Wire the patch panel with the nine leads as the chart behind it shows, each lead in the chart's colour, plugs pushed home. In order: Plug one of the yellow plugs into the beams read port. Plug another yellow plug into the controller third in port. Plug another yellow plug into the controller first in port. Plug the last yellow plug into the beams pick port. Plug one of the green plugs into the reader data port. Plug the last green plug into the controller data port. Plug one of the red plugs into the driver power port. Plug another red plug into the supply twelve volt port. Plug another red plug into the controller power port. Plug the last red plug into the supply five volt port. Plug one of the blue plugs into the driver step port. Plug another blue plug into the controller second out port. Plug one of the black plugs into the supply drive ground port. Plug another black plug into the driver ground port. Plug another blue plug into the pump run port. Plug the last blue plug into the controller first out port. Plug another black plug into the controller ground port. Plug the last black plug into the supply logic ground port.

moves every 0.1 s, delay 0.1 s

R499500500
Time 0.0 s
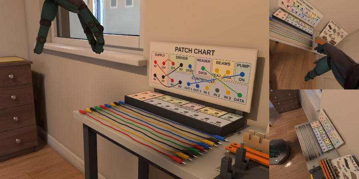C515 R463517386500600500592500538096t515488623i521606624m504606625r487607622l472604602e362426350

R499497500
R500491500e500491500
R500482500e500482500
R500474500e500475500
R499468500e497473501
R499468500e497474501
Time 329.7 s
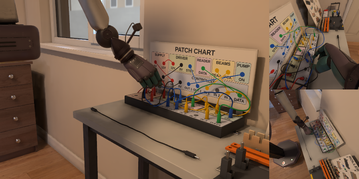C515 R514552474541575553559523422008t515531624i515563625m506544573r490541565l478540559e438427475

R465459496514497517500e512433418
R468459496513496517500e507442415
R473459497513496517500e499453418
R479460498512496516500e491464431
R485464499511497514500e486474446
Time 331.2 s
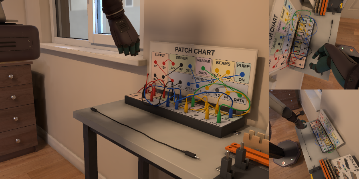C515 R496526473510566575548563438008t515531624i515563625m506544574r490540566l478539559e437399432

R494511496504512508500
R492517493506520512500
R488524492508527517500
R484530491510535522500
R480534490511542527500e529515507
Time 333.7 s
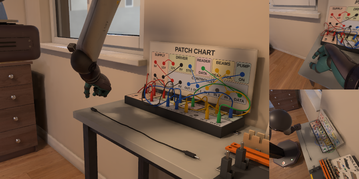C515 R458569485460579547574498568008t515531624i515563625m506544574r490540566l478539559e494453420

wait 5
R499500500
hold
hold
hold
R502510502
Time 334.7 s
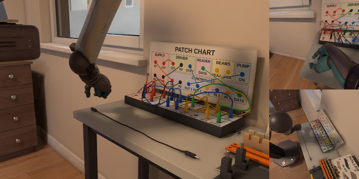C515 R459569486460577550578500563008t515531624i515563625m506544574r490540566l478539559e495455420

R504520504499499500500
R505528505
R503528503500500500500
R502520501
hold
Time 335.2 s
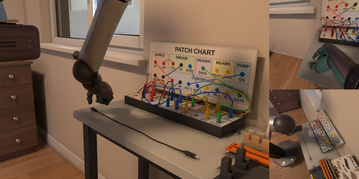C515 R460579487459577550578500563008t515531624i515563625m506544574r490540566l478539559e497465422

hold
hold
R499505498
R500510497500499500500
R500513498
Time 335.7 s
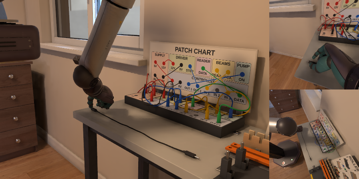C515 R460581487459577550578500563008t515531624i515563625m506544574r490540566l478539559e497467422

R500513499
R499509499
hold
Rt499503500i500497500
hold
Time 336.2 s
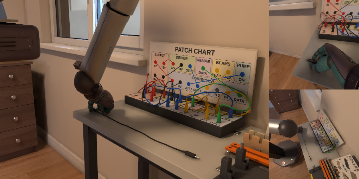C515 R461584487459576550577500564007t517531624i516562625m506544574r490540566l478539559e498470421

Ri500496500
Rt498504500i500496500
Rt498504500i500495500
Rt498504500i500495500
Rt498505500i500494500
